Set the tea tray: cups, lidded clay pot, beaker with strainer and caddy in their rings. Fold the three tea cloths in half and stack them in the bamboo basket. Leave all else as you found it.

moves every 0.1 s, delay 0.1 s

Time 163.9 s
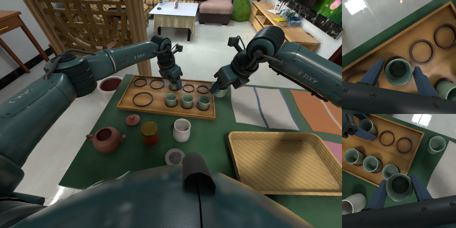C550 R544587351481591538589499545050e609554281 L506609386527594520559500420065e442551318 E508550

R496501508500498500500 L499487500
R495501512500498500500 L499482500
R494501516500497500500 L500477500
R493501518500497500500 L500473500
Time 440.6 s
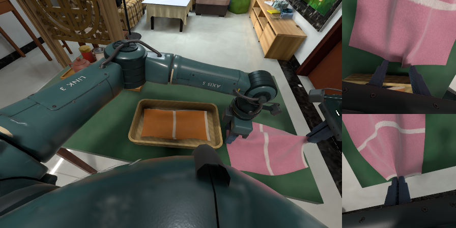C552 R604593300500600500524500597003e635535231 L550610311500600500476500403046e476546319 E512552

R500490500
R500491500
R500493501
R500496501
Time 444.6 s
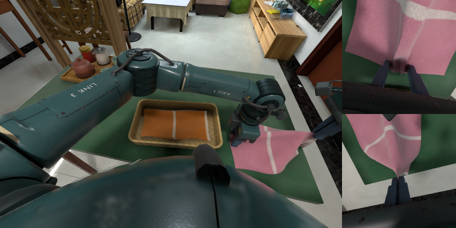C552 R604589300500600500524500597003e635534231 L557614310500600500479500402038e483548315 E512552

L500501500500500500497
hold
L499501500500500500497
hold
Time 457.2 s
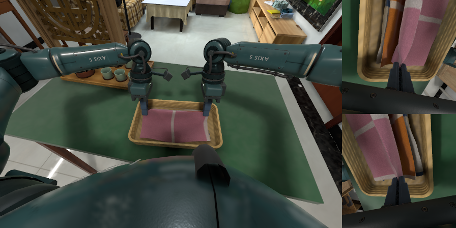C552 R534605329498596472508528596003e589538294 L478606331497596471492471405003e412549316 E512552

R501509508497500500500 L501507506497500500500
R500506506498500500500 L500505504498500500500
R500504504499500500500 L500503503
R500502502499500500500
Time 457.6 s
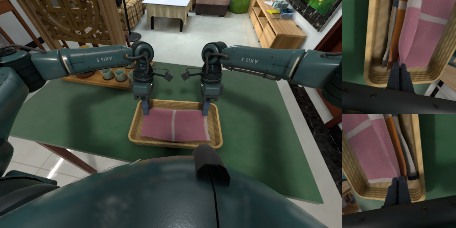C552 R535608332498594467508533594003e585541296 L479609334497594466492466406003e415550317 E512552

hold
hold
R500498498 L500499499
R500496497 L500497498499500500500
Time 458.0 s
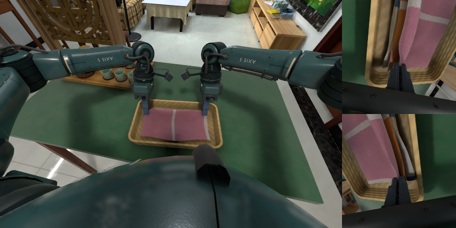C552 R532608334498594466507534594003e582541298 L476608335497594466493466406003e413550317 E512552

R499493494499500501500 L499494495
R499490491 L499492493
R499487488499500500500 L499490490499500500500
R500485487499500500500 L500488489
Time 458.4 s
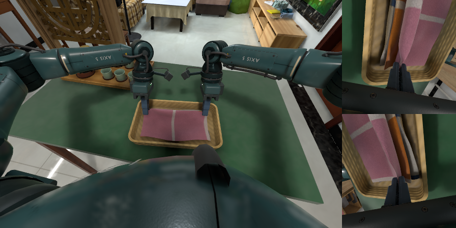C552 R534606330497594466507534594003e586540295 L478607332497594465492465407003e414550317 E512552

R499485486498500500500 L500488489499500500500
R499485486 L499488489499500500500
R499485486498501500500 L499488489498500500500
R499485486 L499487489
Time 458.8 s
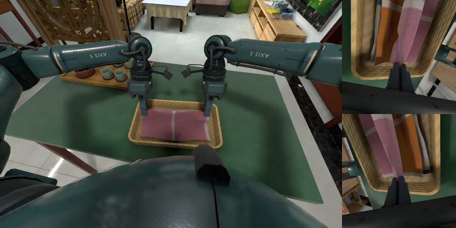C552 R534600324497593464508536593003e590537294 L478602328497593464492464407003e412548316 E512552

R499486487 L499487488
R499487487499500500500 L499488487499500500500
R499488486 L499489486
R499488485 L499489486
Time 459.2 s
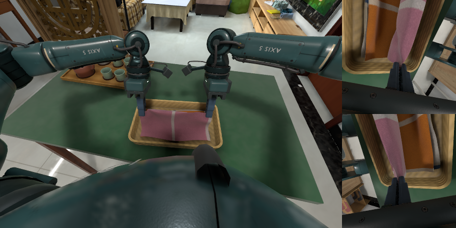C552 R531593320497593463507537593003e591533294 L475596323497593463493463407003e408545315 E512552

R498488485 L499489486
R499488485 L499490487
R499489486 L499491488
R499491488 L499492489
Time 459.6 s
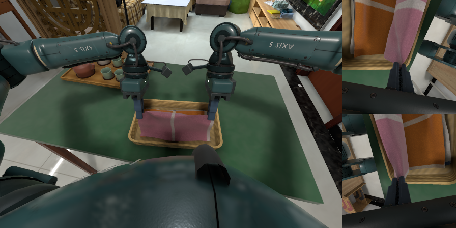C552 R531588313497593463507537592003e594530292 L475591317497593463493463407003e406544314 E512552

R499494492e502493498 L499494492
R500496495 L500497496
L500498499
hold
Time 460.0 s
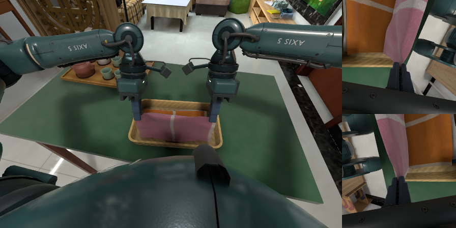C552 R530585309497593463507538592003e596528291 L475589314497593463493463408003e404543313 E512552

L500500500
hold
hold
hold
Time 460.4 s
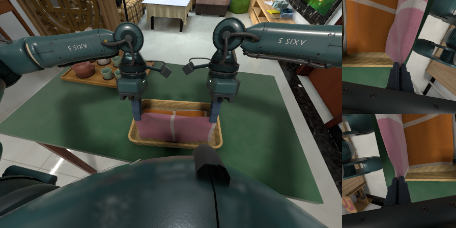C552 R530585309497593462507538592003e596528291 L475589314497593463493462408003e404543313 E512552

R499500500 L500499499
R499500499 L500497498
R499499498 L499495496
R499499498500500501500 L499494494
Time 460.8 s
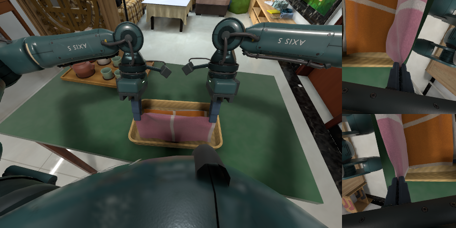C552 R530585309497593462507538592003e596528291 L475588313497593463493462408003e404543313 E512552

R499498497 L499494491
R500499495 L499496490
R500499495 L499499490
R500500497 L499501491
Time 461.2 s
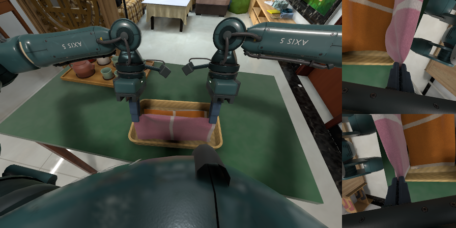C552 R530585307497593462507538592003e597528290 L474586309497593463493463407003e403542312 E512552

R500501500 L500504496
R500502503 L500505502
R500503504 L501506507
R501503505 L501505510
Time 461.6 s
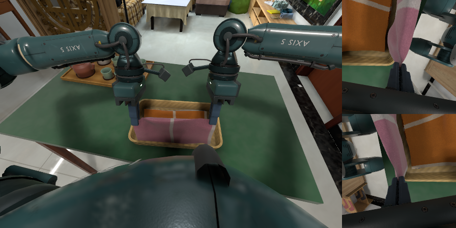C552 R530585308496593462507538592003e597528291 L474587308497593463493463408003e403543312 E512552

R501503506 L501504510
R500504507 L501504510
R500505507 L500505510
R501505508 L500506510
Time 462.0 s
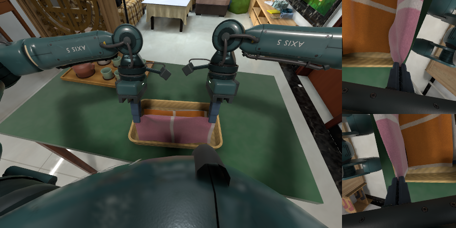C552 R530586310496593462507538592003e596529291 L474589312497593462493462408003e404543313 E512552

R501505508501499500500 L501505508
R501504507 L501504507
R500503505 L501503505
R500502503 L500502504
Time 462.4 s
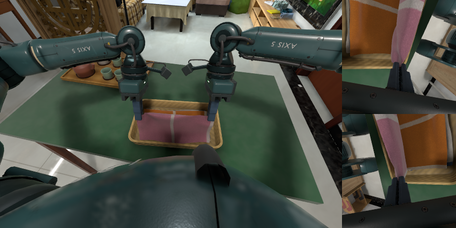C552 R530588313497593463506537593003e594530292 L475591316497593462493462408003e405544313 E512552

L500501502
hold
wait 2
R500500501 L500501501
R500502503 L501502503
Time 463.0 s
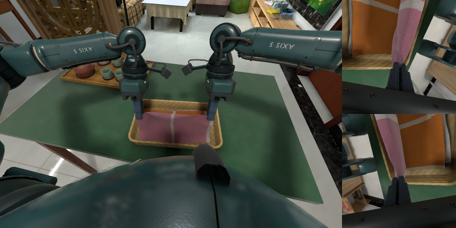C552 R530589314497593463506537593003e594530292 L475592317497593462493462408003e405545314 E512552

R501505506 L501504506501500500500
R501507509501501499500 L501506508e501498501
R502509511 L501508510501500500500
R502510512 L501509511502500500500
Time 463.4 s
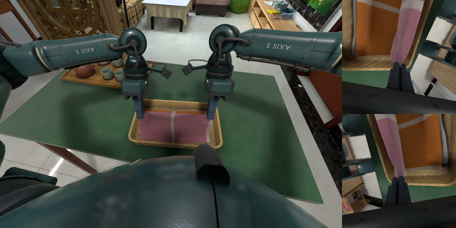C552 R531590316497593463507537593003e593531293 L475594319497593463493463407003e406545314 E512552

R502511512501500500500 L501510512502500499500
R501510511502500500500 L501509512
R501510511 L501510511501500500500
R501511511 L501510510
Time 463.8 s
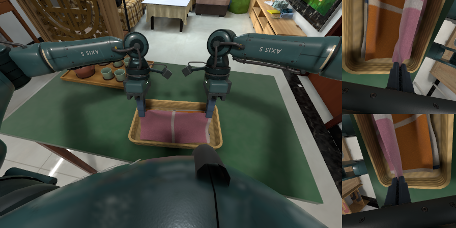C552 R531595322497594465507535593003e591534294 L475598325498594465493465406003e408546315 E512552

R501512511 L501510509
R500512511 L500510509
R501512511 L501510510
R501512511 L501510510
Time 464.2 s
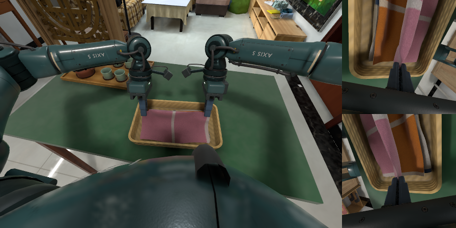C552 R531600327497594465507535593003e588537296 L476602329497594466493466406003e410548316 E512552

R501512511 L501510509
R501512511 L500510509
R501511510 L501509509
R501509508 L501508508
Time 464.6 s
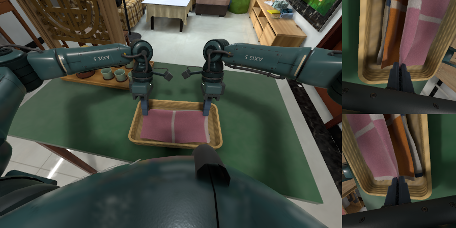C552 R532605331497594465507535593003e584540297 L476607333498594466493466406003e412550316 E512552

R501507506 L501505505
R500504504 L500503503
hold
hold
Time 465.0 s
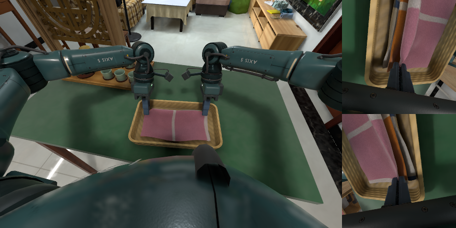C552 R532608334497594466507535594003e583541298 L476609335498594466493466406003e413550317 E512552

R500500500
hold
R500500500500500500521 L500500500500500500521
hold
hold
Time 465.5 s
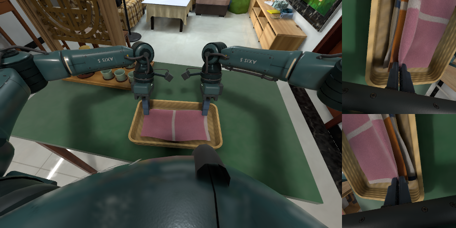C552 R532608334497594466507535594013e583541298 L476609335498594466493466406014e413550317 E512552

hold
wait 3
R500499500 L500499501
R500498501 L500498501
R500495502 L500495502
